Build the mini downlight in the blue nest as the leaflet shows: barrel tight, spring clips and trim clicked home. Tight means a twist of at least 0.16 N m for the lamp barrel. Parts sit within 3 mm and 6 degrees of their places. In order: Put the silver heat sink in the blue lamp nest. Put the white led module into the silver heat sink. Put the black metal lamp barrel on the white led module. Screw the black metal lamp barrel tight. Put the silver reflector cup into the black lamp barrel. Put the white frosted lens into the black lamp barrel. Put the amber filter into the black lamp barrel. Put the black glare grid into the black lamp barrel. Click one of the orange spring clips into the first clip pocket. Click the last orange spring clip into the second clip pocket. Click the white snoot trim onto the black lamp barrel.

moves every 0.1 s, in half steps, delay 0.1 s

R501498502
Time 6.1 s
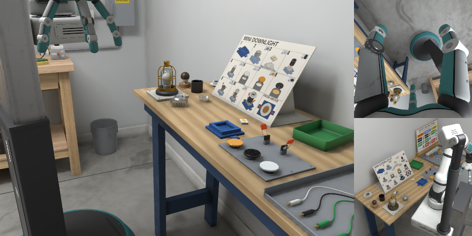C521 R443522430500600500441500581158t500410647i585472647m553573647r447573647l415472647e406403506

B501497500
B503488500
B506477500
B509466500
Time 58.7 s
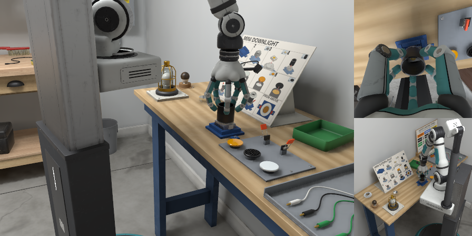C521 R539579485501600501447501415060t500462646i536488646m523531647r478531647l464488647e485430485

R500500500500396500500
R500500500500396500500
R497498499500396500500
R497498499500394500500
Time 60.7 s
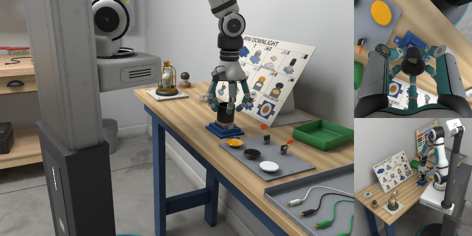C521 R539579485500600499473501596061t500462646i537488646m523531647r478531647l464488647e486430485

R500498500499396498500
R499498498499396498500
R499500498500398500500
R499500498500412500500
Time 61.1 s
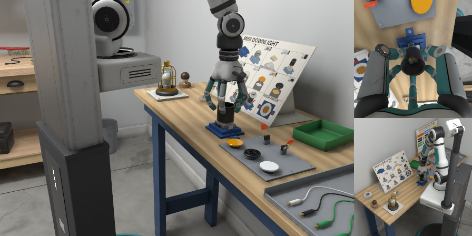C521 R539579485501600499413501550061t500462646i537488646m523531647r478531647l464488647e485430485

R499498498500432500500
R500498500502462499500
hold
R499500498500500500500
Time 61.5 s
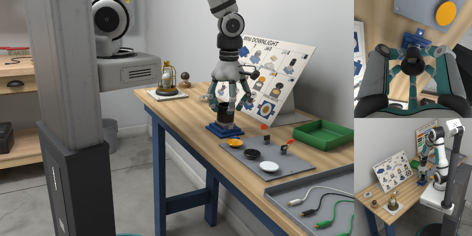C521 R540579485501600500402501520061t500462646i537488646m523531647r478531647l464488647e485430485

hold
hold
R498498501500502500500t500501500i499500500m498498500r501499500l503501500
R498498501500504500500t500504500i496501500m497496500r503496500l506502500
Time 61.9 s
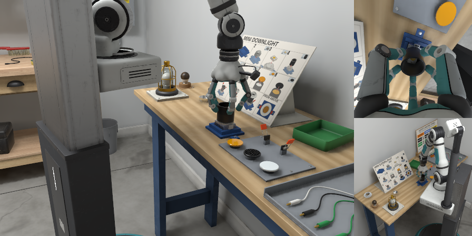C521 R540579485501600500402501520060t500462646i537488646m523531647r478531647l464488647e485430485

R499498498500504500500m497496500
R499500498500510500500t500504500i496502500m497496500r503496500l506502499
R499500498500532500500t500504500i496502500m499499500r503496500l501501499
R500500500500556500500t500501500i499501500m498498499r501498499l503501499
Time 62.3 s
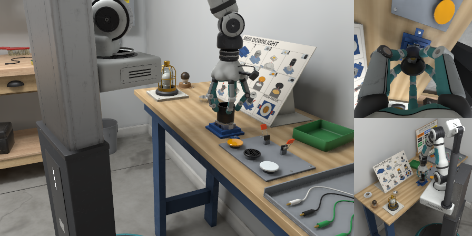C521 R540579485501600500405501532053t500466647i533489647m521528647r480528647l468490647e485430485

R500500500500580500500t500503499i494502498m495494497r504495498l508502497
R497500499500596500500t500506497i490503496m492490495r506491495l513504495
R497500499500604500500t500508497i488504495m491489495r507489495l514504495
R500498500500606500500
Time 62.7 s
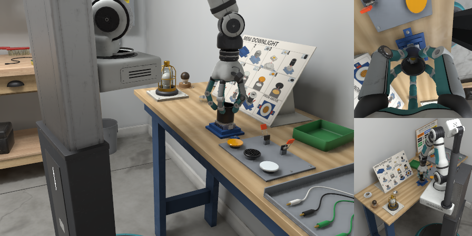C521 R539579485501600499446501584051t500466646i532489646m520527646r481527646l469490647e485430485

R500498500500606500500
R499498498500604500500
R499498498500604500500
R499498498500606500500
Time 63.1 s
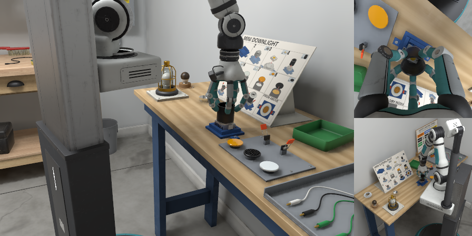C521 R540579485500600499521501598051t500466646i532489646m520527646r481526646l469490647e486430485

R498498501500606500500
R498498501500606500500
R499498498500606500500
R499498498501604502500
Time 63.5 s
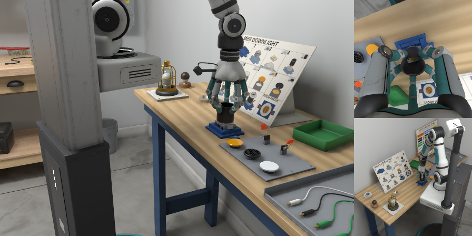C521 R540579485499600499585501553051t500466646i532489646m520527646r481526646l469490647e486430485

R500498500503606501500
R500498500500608500500
R497498499500608500500
R498500501500608500500
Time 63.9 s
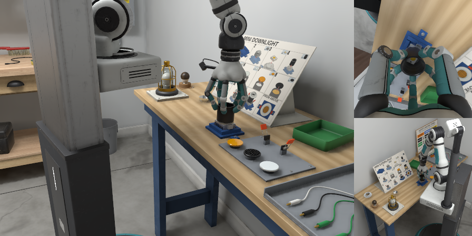C521 R539579485499600500597501477051t500466646i532489646m520527646r481526646l469490647e486430485

R500500500500606500500
R500498500500606500500
R500498500500606500500
R498500501500606500500
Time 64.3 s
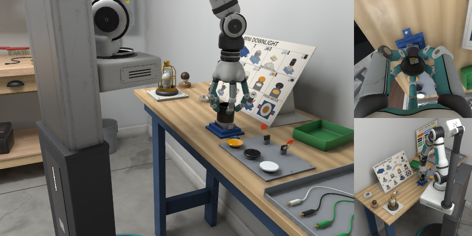C521 R540579485499600501551501414051t500466646i532489646m520527646r481526646l469490647e486430485

R497500499501604497500
R499498498501604497500
R500498500500606500500
R500498500500606500500
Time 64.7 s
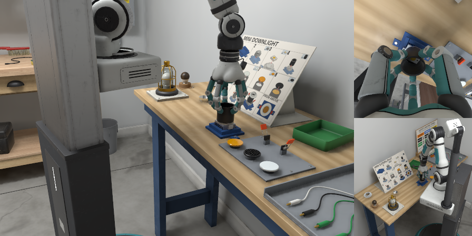C521 R539579485500600501475501403051t500466646i532489646m520527646r481526646l469490647e486430485

R500498500500604500500
R500498500500604500500
R500498500500604500500
R499500498500592500500
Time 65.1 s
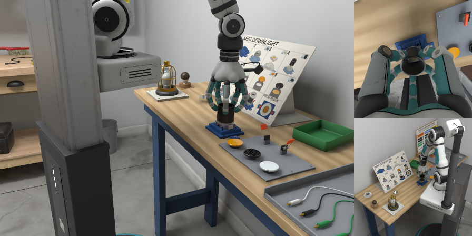C521 R539579485500600501414501448051t500466646i532489646m520527646r481526646l469490647e486430485

R499500498499572498500
R500498500499544498500
R500498500
hold
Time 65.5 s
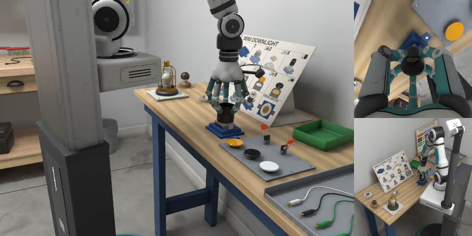C521 R539580485501600500402501482051t500466646i532489646m520527646r481526646l469490647e485430485

R499498498500500500500
hold
Ri491504497m493492497r506492497l511503496
R500498500500498500500t500503499i496502499m497496499r503497499l505501499
R500498500500496500500t500499500i500499500m501500500r499500500l499500500
R499500498502496499500i500499500
